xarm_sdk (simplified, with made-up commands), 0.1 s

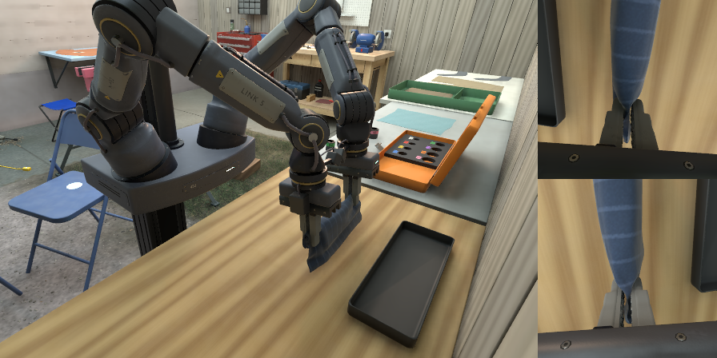R 551 -81 884, 14 0 -99, 99 2 14, 7. L 547 112 883, 13 1 -99, -99 -2 -13, 7. Base. Camera 801 -538 1293, -55 69 -47, 78 63 2
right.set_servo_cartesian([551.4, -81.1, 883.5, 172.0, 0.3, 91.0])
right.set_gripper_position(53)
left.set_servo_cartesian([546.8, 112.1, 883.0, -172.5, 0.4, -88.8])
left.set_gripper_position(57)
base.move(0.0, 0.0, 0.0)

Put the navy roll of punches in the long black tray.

right.set_servo_cartesian([584.1, -78.5, 882.2, 169.3, 0.6, 91.0])
right.set_gripper_position(35)
left.set_servo_cartesian([577.9, 115.3, 880.2, -169.9, 0.6, -88.2])
left.set_gripper_position(48)
base.move(-0.1, 0.0, 0.0)
